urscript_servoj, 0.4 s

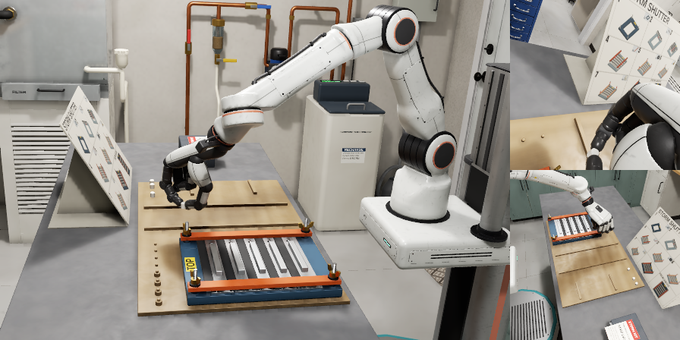R joints -18 23 96 -61 59 74, 699 87 85, 1 -1 -100, 70 -71 2, 0, tips 24 52 154, 27 80 156, 10 64 89, -15 61 80, -31 59 72. Torso joints 475. Base. Camera 795 1361 645, -19 -92 -34, -98 18 5
servoj([-0.3108, 0.4098, 1.6800, -1.0631, 1.0348, 1.2877])
rq_move(255)
set_thumb([0.024, 0.052, 0.154])
set_index([0.027, 0.080, 0.156])
set_middle([0.010, 0.064, 0.089])
set_ring([-0.015, 0.061, 0.080])
set_little([-0.031, 0.059, 0.072])
set_torso([0.475])
set_base([0.000, 0.000, 0.0000])

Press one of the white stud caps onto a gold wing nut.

servoj([-0.3986, 0.4286, 1.6418, -1.0616, 1.1158, 1.3018])
set_thumb([0.025, 0.062, 0.150])
set_index([0.028, 0.071, 0.152])
set_ring([-0.015, 0.061, 0.079])
set_little([-0.030, 0.059, 0.073])
set_base([0.000, 0.000, 0.0002])
